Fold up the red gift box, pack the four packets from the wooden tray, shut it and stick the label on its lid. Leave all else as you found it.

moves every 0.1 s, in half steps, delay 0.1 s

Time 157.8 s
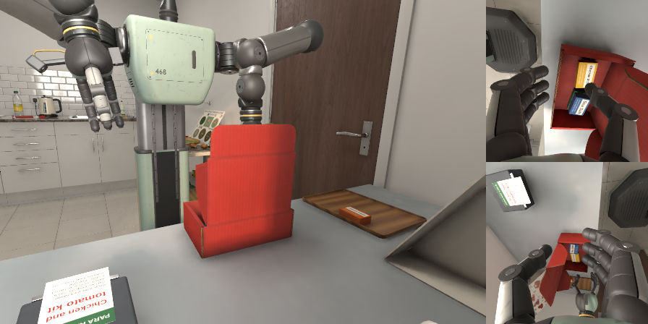C513 R433511383525596490457520588045t500468644i523531646m500531646r477531646e343432404 L507548431504600493553492416054t500537645i523465647m500465646r477465646e549447482

L595494555502508501500
L595502531502528501500t500501500i500499500m500499500
L586508512502550501500
L579508496500562500500e514496532
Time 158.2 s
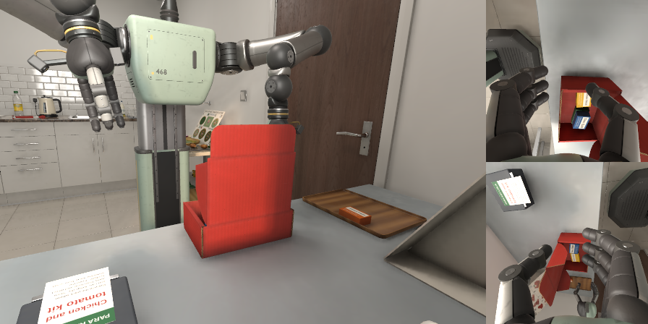C513 R433511383525596490457521588045t500468644i523531646m500531646r477531646e343432404 L527548440503600493540493409056t500538645i523464646m500464646r477464646e560446500

L577510488500564500500e506490517
L576512485500564500500
L576512485500562500500
L578510486500562500500
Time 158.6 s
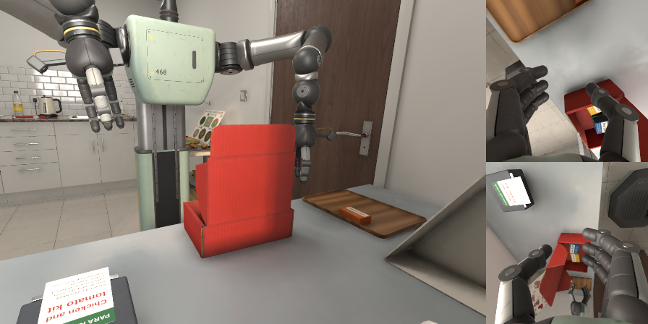C513 R433511383525596490457521588045t500468644i523531646m500531646r477531646e343432404 L546551437499600494488493401057t500538645i523464646m500464646r477464646e563445506

L578512486497564501500
L577510483497564501500e497516486
L576510485500564500500e495520481
L575512487500564500500e492524474
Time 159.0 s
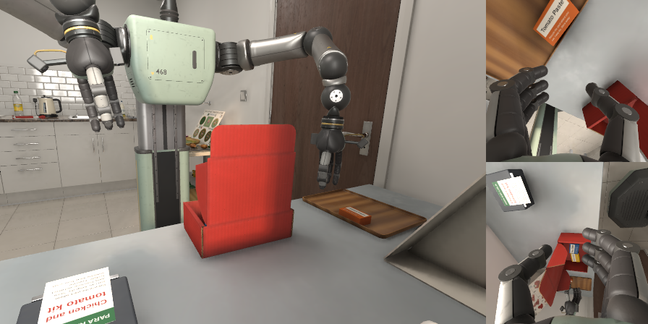C513 R433511383525596490457521588045t500468644i523531646m500531646r477531646e343432404 L563553433496600494444493418057t500538645i523464646m500464646r477464646e562447504

L576512485498564499500e485520463
L575512484498562499500
L569510485498558499500
L542504492498538499500
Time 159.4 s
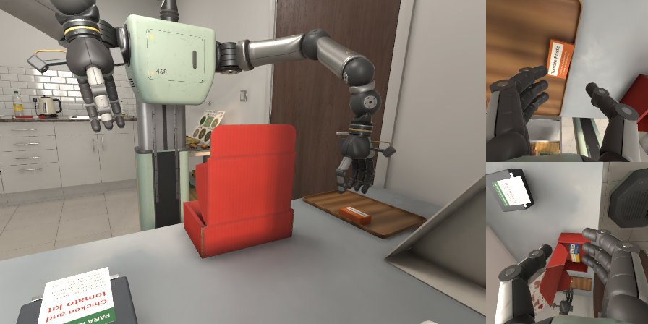C513 R433511383525596490457521588045t500468644i523531646m500531646r477531646e343432404 L578556430494600496416493447057t500538645i523464646m500464646r477464646e560450498

L514500499
L501498503
hold
hold
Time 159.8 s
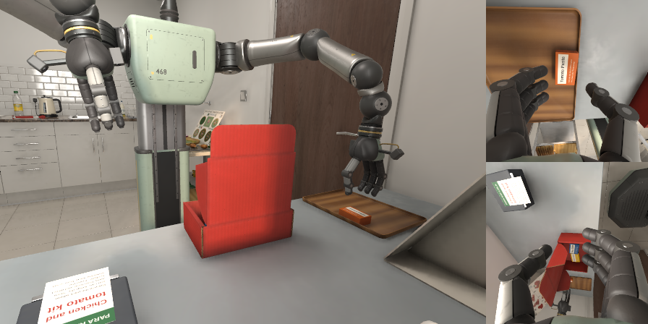C513 R433511383525596490457521588045t500468644i523531646m500531646r477531646e343432404 L582557429493600497410493457057t500538645i523464646m500464646r477464646e558451494

hold
L497498501
hold
L496498502
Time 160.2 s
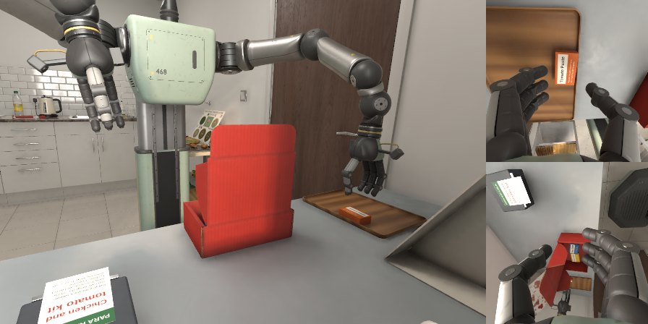C513 R433511383525596490457520588045t500468644i523531646m500531646r477531646e343432404 L581557429494600497410493457057t500538645i523464646m500464646r477464646e558451494

hold
hold
hold
L497526501
L497554501
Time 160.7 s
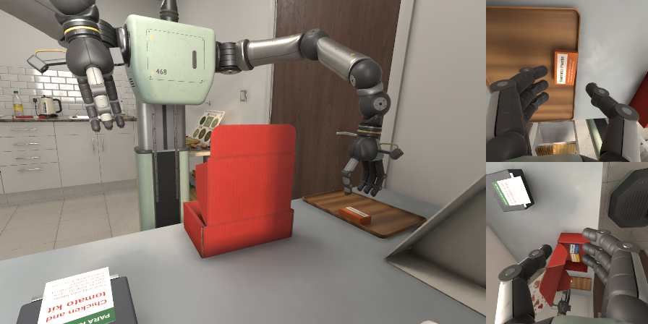C513 R433511383525596490457521588045t500468644i523531646m500531646r477531646e343432404 L581557429494600496410493457057t500538645i523464646m500464646r477464646e558451494

L496562502
L499556502
L499546502
L498536503
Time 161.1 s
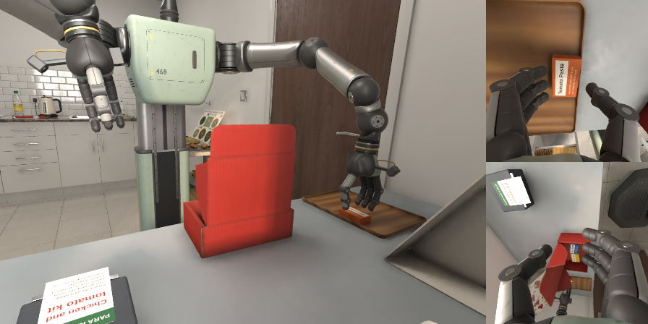C513 R433511383525596490457520588045t500468644i523531646m500531646r477531646e343432404 L581571429493600497410493457057t500538645i523464646m500464646r477464646e556460491

L498520503
hold
hold
Lt500498500i500502500m500502500r500501500
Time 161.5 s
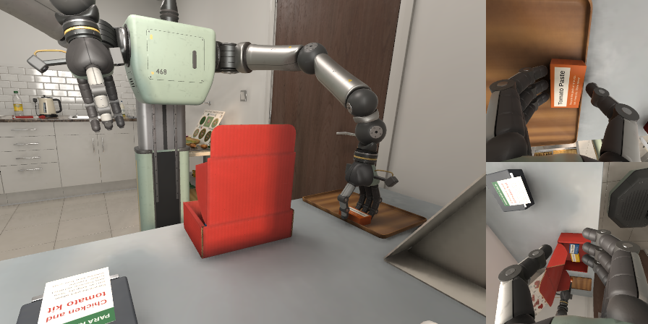C513 R433511383525596490457521588045t500468644i523531646m500531646r477531646e343432404 L581574429494600497410493457057t500538645i523464646m500464646r477464646e555462490

Lt500495500i500505500m500505500r500505500
Lt500491500i500509500m500509500r500508500
Lt500489500i500510500m500510500r500510500
Lt500497500i500502500m500501500r500501500
Lt500495499i500502500m500502500r500501500
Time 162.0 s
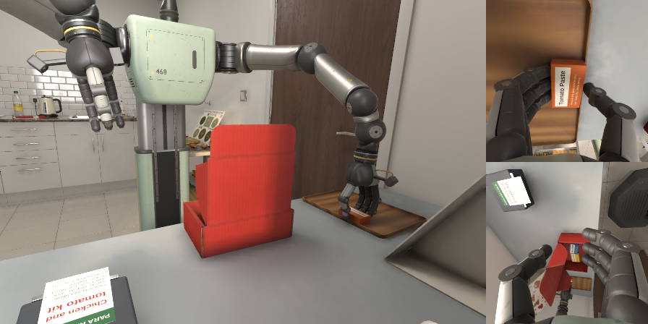C513 R433511383525596490457520588045t500468644i523531646m500531646r477531646e343432404 L581574429494600497410493457043t500532645i523470647m500471647r477471646e555462490

Lt500491498i500504499m500503499r500503500
Lm500505499
Lt500489498i500507499m500507499r500506499
Li500508499m500507499r500507499
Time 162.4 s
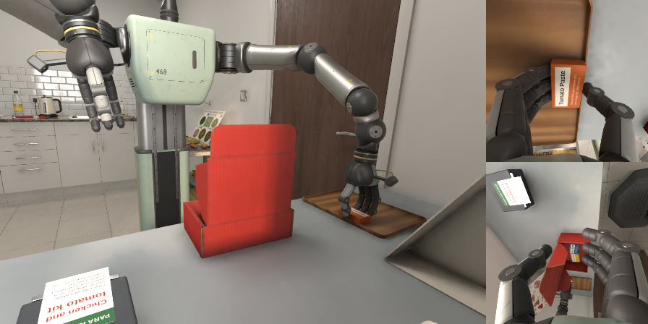C513 R433511383525596490457520588045t500468644i523531646m500531646r477531646e343432404 L581574429494600497410493457042t500530645i523471647m500471647r477471647e555462490

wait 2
L499494502
L499472502
L496446502
L488428500
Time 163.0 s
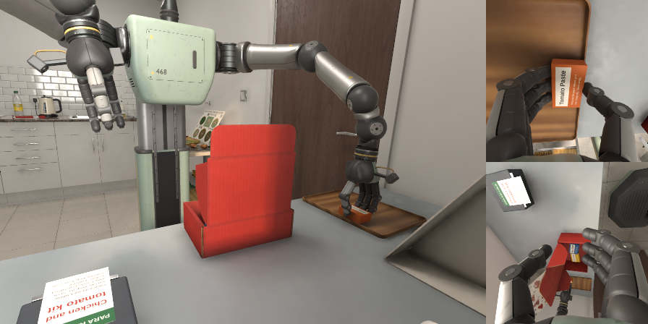C513 R433511383525596490457520588045t500468644i523531646m500531646r477531646e343432404 L581569429494600496410493457042t500531645i523471647m500471647r477471647e557458492

L480420498
L473416495
L468416495
L479446497
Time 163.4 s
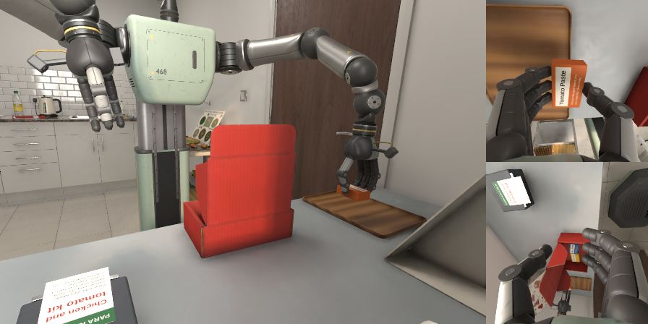C513 R433511383525596490457520588045t500468644i523531646m500531646r477531646e343432404 L576552427494600496410493457042t500531645i523471647m500471647r477472647e558447496

hold
L498500503
hold
L494498506502496501500
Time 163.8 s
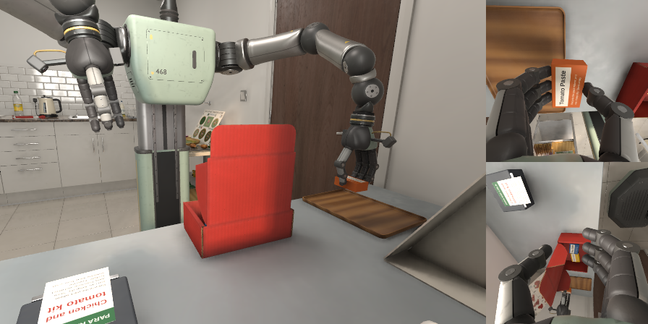C513 R433511383525596490457520588045t500468644i523531646m500531646r477531646e343432404 L575549427494600496410493457042t500531645i523471647m500471647r477472647e558445496

L467496513500474500500
L435496519500448500500
L423496524500436500500
L422496526500434500500
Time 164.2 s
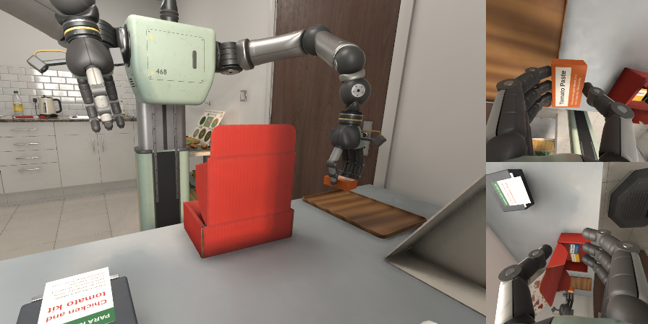C513 R433511383525596490457520588045t500468644i523531646m500531646r477531646e343432404 L564549430495600495428493431042t500531645i523471647m500471647r477472647e561446502

L421496523500434500500
L421496523500434500500
L422496521500434500500
L421496523502434501500
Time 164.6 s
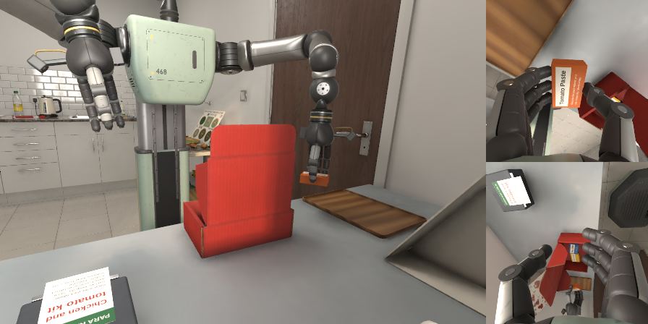C513 R433511383525596490457520588045t500468644i523531646m500531646r477531646e343432404 L549548434498600493464493407042t500531645i523471647m500471647r477472647e563448506

L421496523502434501500e496506488
L421496523500432500500e492504481
L423496519501434498500
L420498513500436500500
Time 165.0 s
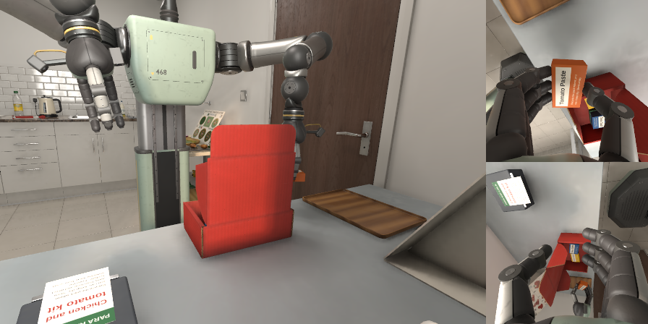C513 R433511383525596490457521588045t500468644i523531646m500531646r477531646e343432404 L530548439502600493519493402042t500531645i523471647m500471647r477472647e562450504

L414500495500448500500e470496440
L410500474500460500500e453482418
L408502452502472501500e440494406
L415506435500482500500e437508411
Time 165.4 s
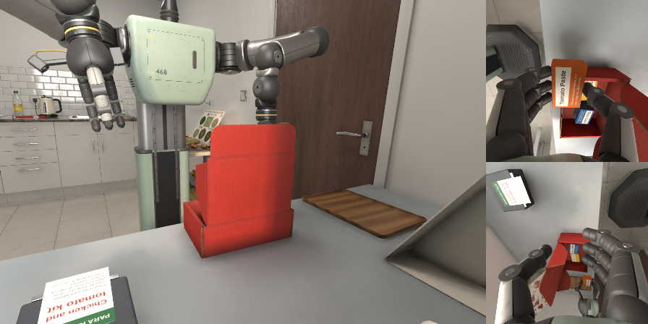C513 R433511383525596490457521588045t500468644i523531646m500531646r477531646e343432404 L511548434504600494549493413042t500531645i523471647m500471647r477472647e554449488

L447512424500490500500e440514425
L484518418e450516442
L515530425499498502500
L528546442
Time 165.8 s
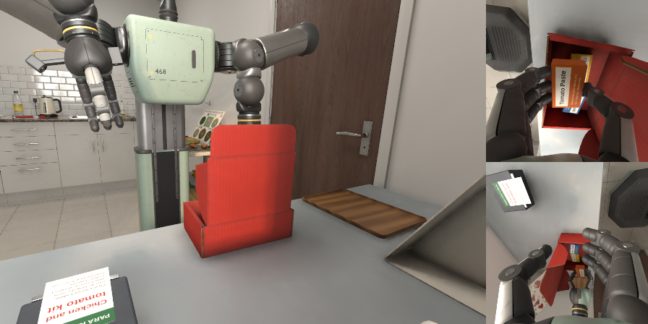C513 R433511383525596490457520588045t500468644i523531646m500531646r477531646e343432404 L504552418504600495553494415042t500531645i523471647m500471647r477472647e544451477

L521558466
L510562487
L503554499
L502540504498500499500t500491498i500505499m500504499r500504499
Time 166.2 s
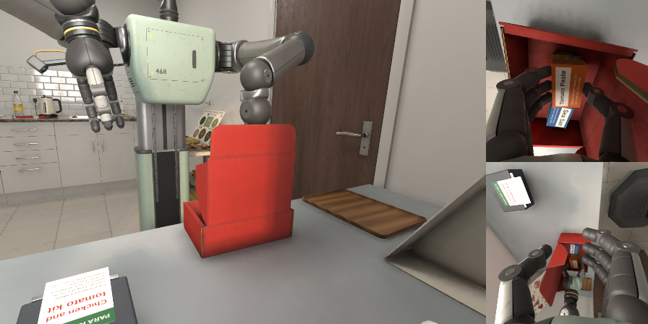C513 R433511383525596490457520588045t500468644i523531646m500531646r477531646e343432404 L508565411503600495553494416042t500531645i523471647m500471647r477472647e539458472

L502520504t500497500i500502500m500502500r500501500
L502506504498500499500t500501500i500499500m500499500r500499500
L501498503
Lt500501500i500499500m500499500r500499500
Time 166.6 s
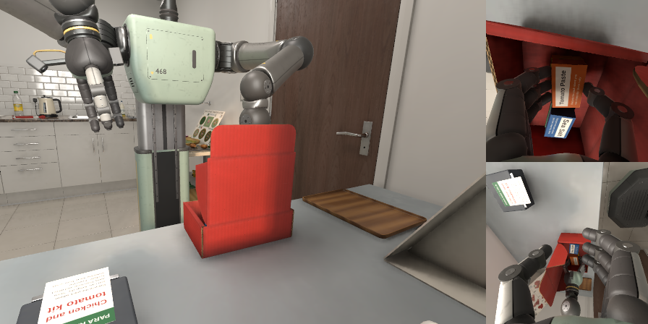C513 R433511383525596490457521588045t500468644i523531646m500531646r477531646e343432404 L508569411504600494553493416045t500532645i523470647m500470647r477470647e539462471

Lt500501500i500499500m500499500r500499500
Lt500502500i500497500m500497500r500497500
Lt500503500
Lt500502500i500498500m500498500r500498500
Lt500501500
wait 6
L502498504
hold
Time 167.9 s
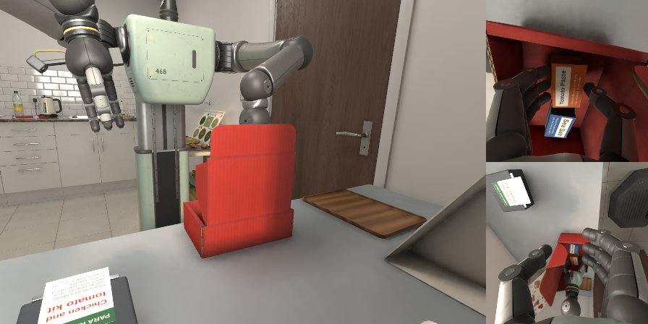C513 R433511383525596490457520588045t500468644i523531646m500531646r477531646e343432404 L508569411504600494553493416049t500535645i523467647m500468647r477468647e539462471

hold
hold
R526492495501500505500 L501472503t500503500i500497500m500497500r500497500
R554484488504500509500 L498448503494504499500t500506500i500494500m500493500r500493500
R567482486503500511500 L500450504479520492500t500509500i500490500m500490500r500490500
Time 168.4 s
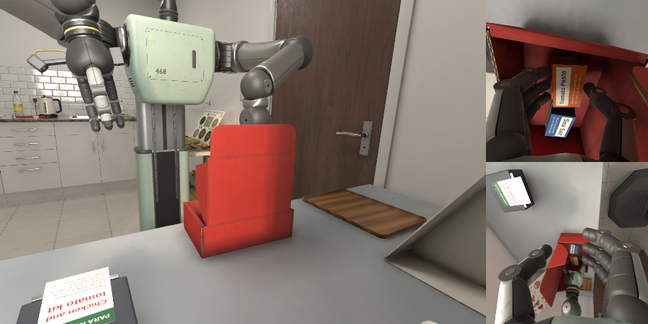C513 R434510382524597490457519588045t500468644i523531646m500531646r477531646e346431403 L508567412504600494553493416050t500535645i523467647m500467647r477467647e539461472

R568482484503502511500 L500464507463536487500t500512500i500489500m500488500r500488500
R563482484504502512500 L495470509455542485500t500511500i500490500m500490500r500490500
R562482486506500510500e597468497 L493472508455542485500t500501500i500500499m500500499r500500499
R560482485504500509500e598468503 L492476505459540487500t500501500i500500499m500500499r500500499
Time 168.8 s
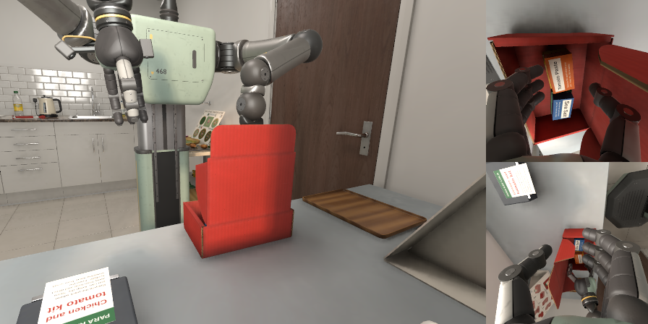C513 R450507378514599494456511589045t500468644i523531646m500531646r477531646e371422399 L507557412508594466528465411074t500546645i523455647m500454647r477455647e550454483

R561482483503500511500e603472508 L496482502464534490500t500503500i500497500m500498500r500498500
R561486483503500511500e605480511 L498486499474520494500t500507499i500492500m500492500r500492500
R564486482504502509500e608486518 L499490497480512498500t500501499i500498500m500498500r500498500
R560488485506502510500e612486527 L499492495484508500500t500503500i500498500m500497500r500497500
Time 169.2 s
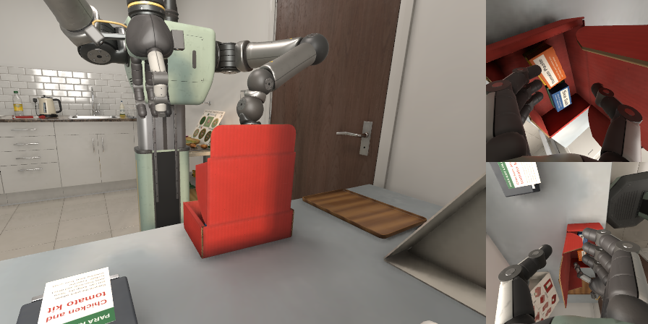C513 R462504374507600497455506589045t500468644i523531646m500531646r477531646e387418401 L507553411506583445508444417077t500548645i523453647m500453647r477454647e556455491

R559490486504500509500e613492533 L500494496486508501500i500499500
R561490488498500503500 L498494496486508501500t500505500i500495500m500495500r500495500
R562494490494500499500 L499494495486506501500t500501500i500499500m500499500r500499500
R562498490492500498500 L497494493484508500500t500504500i500497500m500497500r500497500
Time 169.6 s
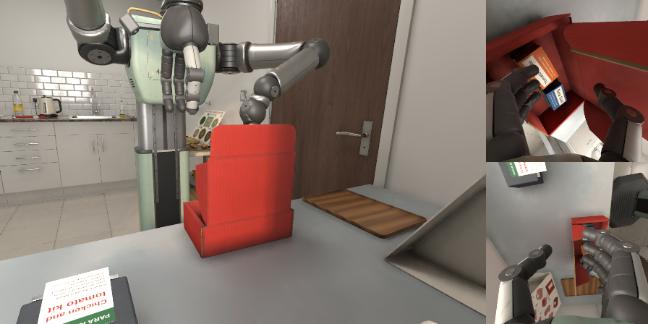C513 R478502370501600499456501590045t500468644i523531646m500531646r477531646e413417408 L507552409502576435503434424084t500551645i523450647m500449647r477450647e560458497

R559502491490500497500 L497494493484508500500t500501500i500499500m500499500r500499500
R560504494491500495500 L499494495486508501500t500505500i500496500m500496500r500496500
R560504496491500495500 L499494495486508501500t500501500i500499500m500499500r500499500
R558506504491500495500 L498496492484508500500t500504500i500496500m500496500r500496500e509528524
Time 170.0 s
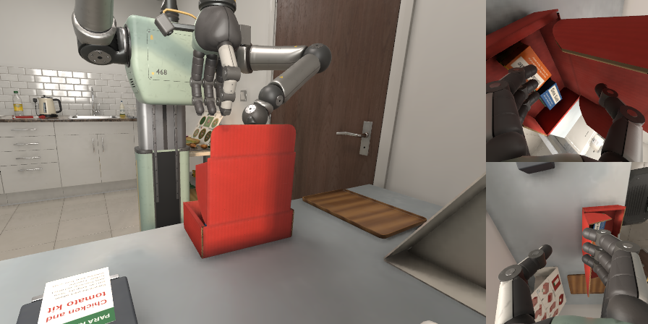C513 R492502368503600493456507589045t500468644i523531646m500531646r477531646e425421412 L507551407498568427498427432089t500554645i523448647m500447647r477447647e562461502

R557510513491500495500 L498500492486506501500t500506500i500494500m500494500r500494500
R555514521490500494500 L498504492490504501500t500510500i500490500m500491500r500491500e502532513
R552518526490500494500 L498508492t500511500i500490500m500490500r500490500
R550516530490500494500 L496514491
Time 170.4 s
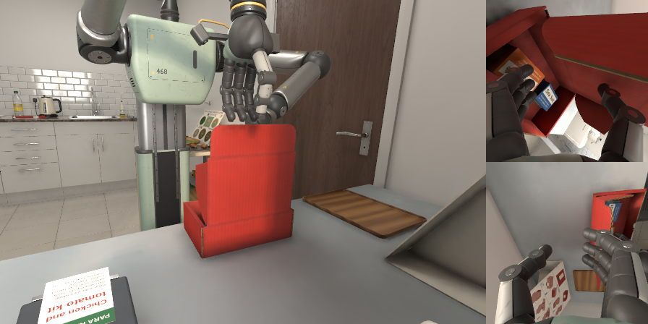C513 R505505371507599487456515589045t500468644i523531646m500531646r477531646e433424416 L507551405495562421496421438102t500560645i523440647m500440647r477441647e563467506

R544516531490500494500 L494514490
R518516536 L496510495m500499500
R490512540498500499500 L498508499
R474506540 Lt500501499i500498499
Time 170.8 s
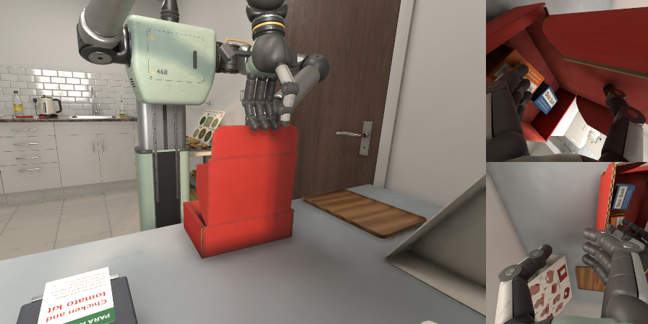C513 R512509378509598481456521588045t500468644i523531646m500531646r477531646e434425417 L507553404495561421496421439112t500567645i523437647m500437647r477437647e562468504

R473508542502500501500 Li500497499m500497499
R475516541503500502500m500501501 Lr500497499
R477524538507500504500i500502501m500502501r500502501 Li500496499
R479532534510498506500i500503501 Lm500496499r500496499
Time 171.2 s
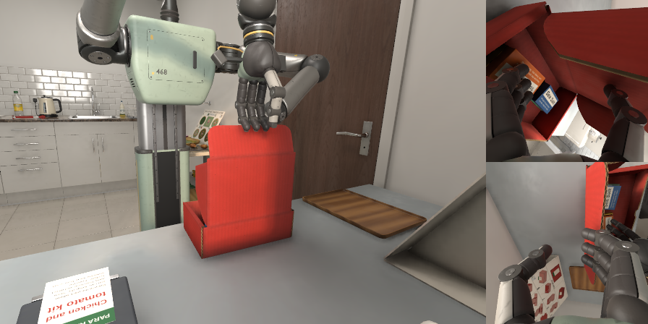C513 R508510387509598483457519588044t500468644i523529646m500529646r477529646e430423414 L506553404495561421495420440111t500566644i523437647m500438647r477438647e563469505

R481538528513498505500m500503501r500503501 Li500495499m500495499r500495499
R486544520518500509500i500503501
R490548508522500511500 Li500494498m500494498r500494498
R499548495520500510500r500503500 Lt500501500
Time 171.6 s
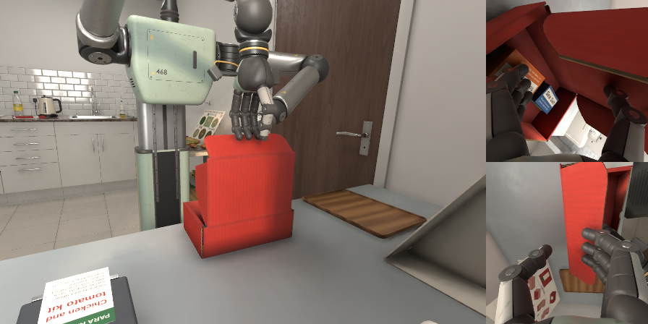C513 R505518392503600494456507589044t500468644i523530647m500530647r477530647e432429413 L506553404495561421496421439111t500566644i523437647m500437647r477437647e562469504

R503544483514500508500i500503500m500503500 Li500494498m500494498
R501526487507500504500m500502500 Lt500501501r500494499
R499510495r500499500
R497502498m500499500 Lm500495499
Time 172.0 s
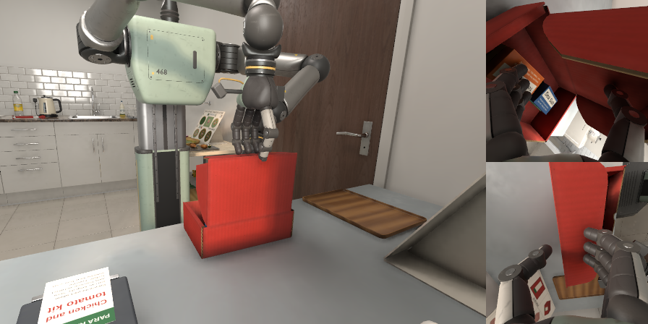C513 R506525391498600503456496590048t500468644i523533647m500533647r477533647e438435416 L507553404495561421496421439114t500567645i523436646m500436646r477436646e562468504

Ri500499500r500498500 Li500495499
Rr500498500 L501508503t500498500i500500499m500500499r500499500
Ri500498500m500499500r500498500 L501506510498500499500t500497500i500502500m500502500r500501500
Rm500498500 L500502519497500498500t500494501i500504501m500504501r500503501
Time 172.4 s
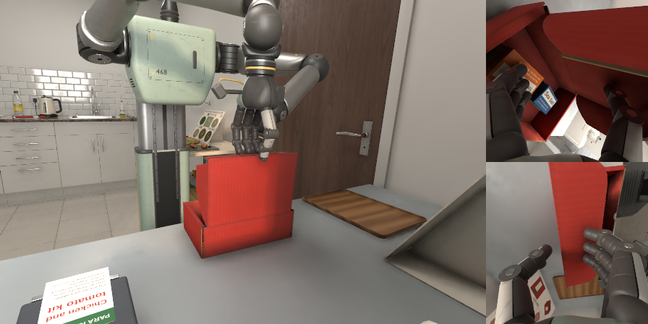C513 R506525391499600503456497590047t500468644i523533647m500533647r477532647e438435416 L507553404495561421496421439112t500566645i523436646m500436646r477436647e563468505

Rr500497500 L500496523496500500500t500490502i500506502m500506502r500504501
Ri500498500m500498500 L497490524496500500500t500492501i500505501
Ri500498500 L498484527496500500500t500491501i500505501m500505501r500504500
Rm500498500 L498482527t500497500i500502500m500502500r500502500
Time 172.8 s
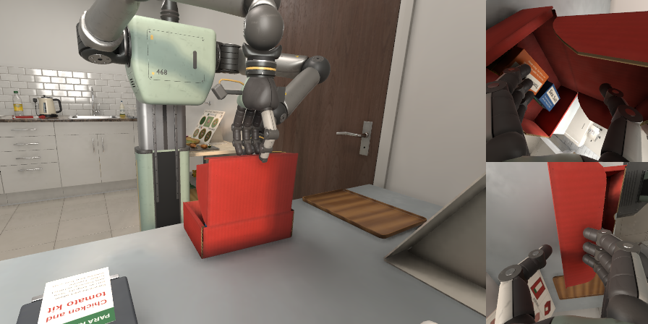C513 R506525390498600503456496590046t500468644i523532647m500532647r477531647e438435416 L507552408495559420496420441100t500559647i523441647m500441648r477440648e564469508

L499480530497500501500t500505498i500500499m500499499r500499499
L498480534t500502498i500503499m500502499r500501499e512504542
L501482545t500498498i500506499m500505499r500505499
L503486562498500499500t500492499i500509499m500509499r500509499
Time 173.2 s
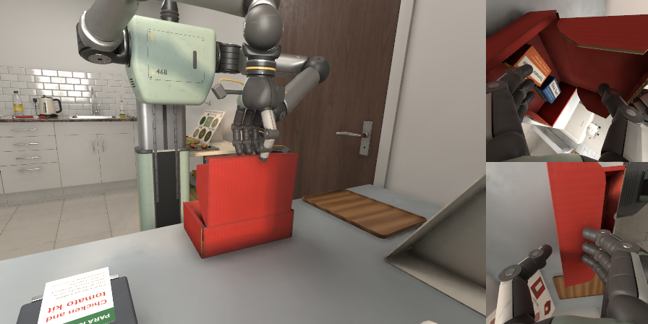C513 R506525390499600503456497590045t500468644i523531647m500531647r477531647e438434416 L508548416495558419496419442097t500559645i523444647m500443647r477442647e567469519

L502490583t500490500i500511500m500511500r500511500e511520591
Rm500499500r500499500 L503492600500500500500t500491500i500511500m500512500r500511500e508520612
L504494614502500501500t500493500i500512500m500512500r500512500e499516627
R493504503500500500500t500498501i500501500m500501500r500501500 L503496611502500501500t500494500i500512500m500512500r500512500e491506628
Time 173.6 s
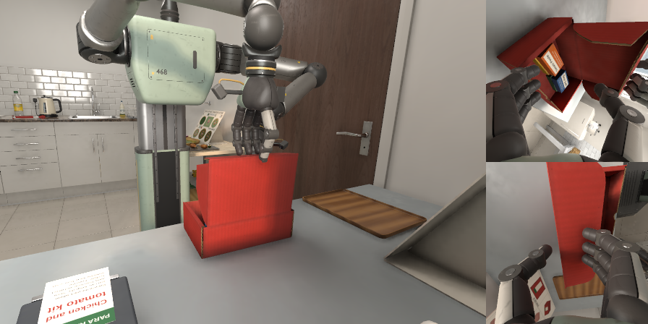C513 R506525390498600503456497590045t500468644i523531647m500531647r477530647e438434416 L509546435495558419496419442076t500549645i523456646m500456647r477454647e569472543

R485514521503500502500t500497501i500502500m500502500r500502500 L511496567503496502500t500494500i500512500m500512500r500512500
R475526538506500501500 L518494517506494506500t500492500i500512500m500512500r500512500
R472536544510500503500t500496500i500505500m500505500r500505500 L521496492507494509500t500491500i500511500m500511500r500512500
R473542542510500506500t500499500i500502500m500502500r500502500 L522496487507492509500t500490500i500505500m500505500r500505500
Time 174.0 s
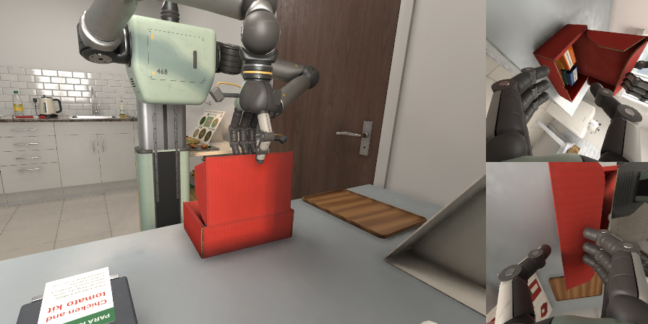C513 R504527395498600505456494589049t500466645i523532647m500532647r477532647e435435413 L512545447496560420499420440059t500544645i523468646m500468647r477466647e568471554

R474546543510500506500t500498500i500504500m500503500r500504500 L524494491507492509500t500489500i500504500m500505500r500505500
R474546543i500502500r500502500 L522492494507492509500t500488500r500504500
R476548540500500500500e484518484 L522494494509492508500t500499500m500502500r500502500
R480550534493500496500 L520494493509492508500t500496498i500504499m500504499r500505499
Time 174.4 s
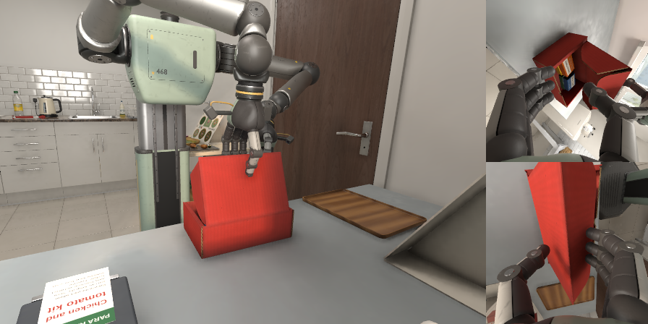C513 R498537405494599512456487589054t500464645i523537647m500536647r477537646e432440409 L518544445496564423509424436039t500531645i523475646m500475647r477474647e568466554

R480550530480500490500i500499500m500499500r500499500 L521494492507492509500t500498500i500501500m500501500r500501500
R481548528470500484500t500502500i500499500m500499500r500499500 L521494492507492509500t500498500
R483544525470500484500t500507499i500496500m500496500r500496500 L521492492508492507500t500495500i500501500m500501500r500501500
R486538520475500487500t500505500i500497500m500497500r500497500 L521492492508492507500t500499500i500499500m500499500r500499500
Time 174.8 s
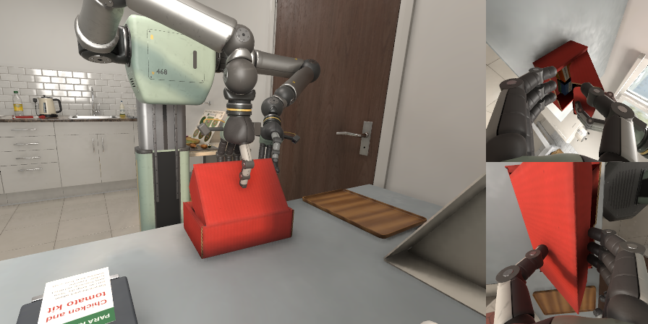C513 R495546411501600498456502590058t500463645i523538647m500538647r477538647e428441406 L522543443496567426517428433036t500530645i523476646m500476646r477476646e568465554

R488536516482500491500t500501500i500499500m500499500r500499500 L523494493508492507500t500497500
R489532514489500496500t500499501i500500499r500500499 L523496493508492507500t500497499i500501500m500501500r500501500
R490524513498500499500t500498501i500501500m500501500r500501500 L521494492507492509500t500499500i500499500m500499500r500499500
R491516511505500503500i500499500m500499500r500499500 L521492492507492509500t500499500i500501500m500501500r500501500
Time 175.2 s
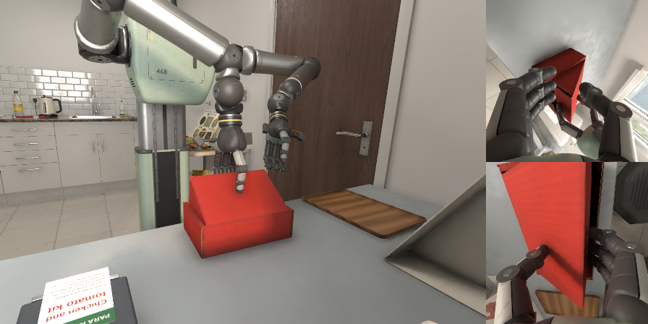C513 R493553415508598483456519588058t500463645i523539647m500539647r477539646e428444405 L528542442496571430526433430033t500527644i523476646m500476646r477476646e569462553

R490510508510500503500t500499500i500499500m500499500r500499500 L521492492508492507500i500499500m500499500r500499500
R492508509511500504500t500498500i500501500m500501500r500501500 L521494492508492507500
R491510511510500506500t500493500i500505500m500505500r500505500 L521494492507492509500
R490510513510500506500t500496500i500502500m500502500r500502500 L522494494507492509500
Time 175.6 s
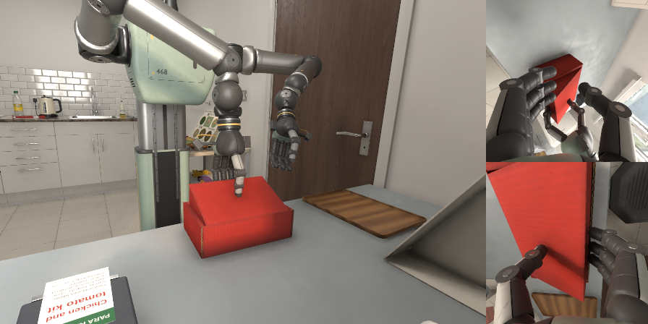C513 R492555417506599489456513589063t500460645i523540647m500540647r477540647e428446405 L533541440496575434534439429033t500526645i523476646m500476646r477475646e569460551

R491510511510500506500t500494500i500504500m500504500r500504500 L522492494507492509500
R492514509511500504500t500495500 L523492493508492507500
R490522508511498504500t500493499i500506500m500506500r500506500 L521492492508492507500
R490522508511500504500t500491499i500508500m500508500r500508500 L519494492508494507500
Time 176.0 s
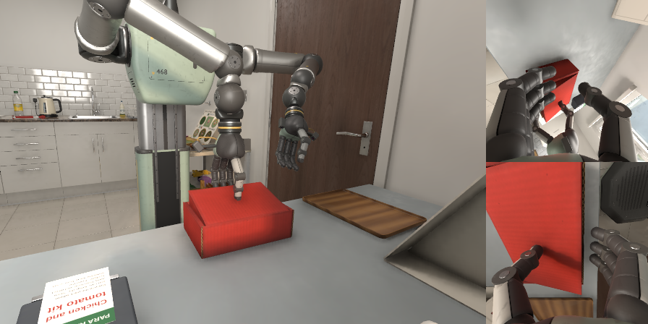C513 R491557419503600495456505590074t500452645i523544647m500544647r477544647e428449404 L539540438495578437543445428033t500526645i523475646m500476646r477475646e569459550

R491498504505510503500t500491499i500506500m500506500r500506500 L512496496504496505500
R490470501498518499500r500503500 L503496499
R489456498493522496500t500499500m500501499
R489456498493522496500t500503501e491470499
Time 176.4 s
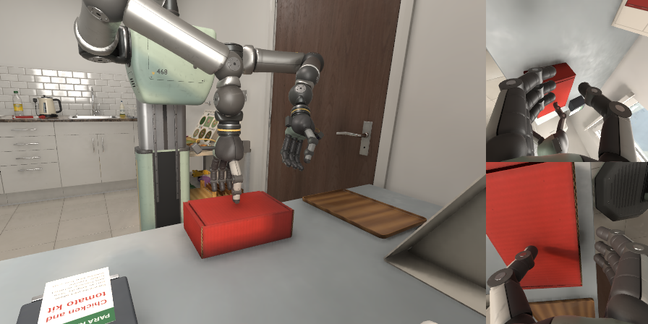C513 R490555420502600497464504593088t500444644i523550647m500550647r477550647e425447403 L541539437494579439546448428033t500526645i523475646m500476646r477475646e569458549

R493474500495514497500e496484500
R497490501e500498500
Rt500502500e503502502
hold
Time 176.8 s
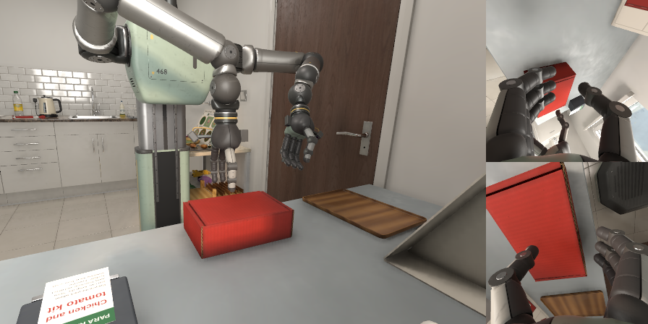C513 R489551420503600493472507596086t500447645i523550647m500550646r477550647e425444403 L541539437494579439546448428033t500526645i523475646m500476646r477475646e569458549

hold
hold
hold
L496498500
